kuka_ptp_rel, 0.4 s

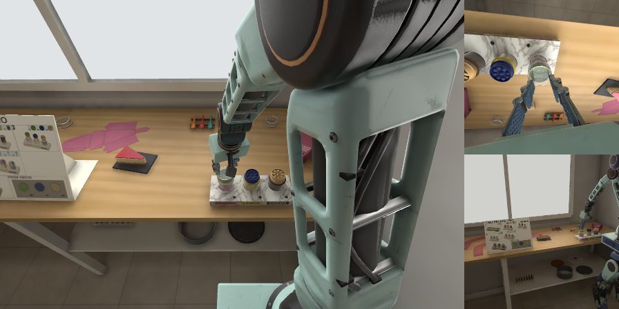R joints -36 16 -16 129 13 19 -10, 444 161 983, 28 10 -95, -34 94 0, 39. Torso joints 399. Base. Camera -1 135 1534, 67 0 -74, 0 -100 0

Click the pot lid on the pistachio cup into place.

PTP_REL {A1 1.56, A2 2.47, A3 1.63, A4 -0.42, A5 1.75, A6 -1.83, A7 -1.59}
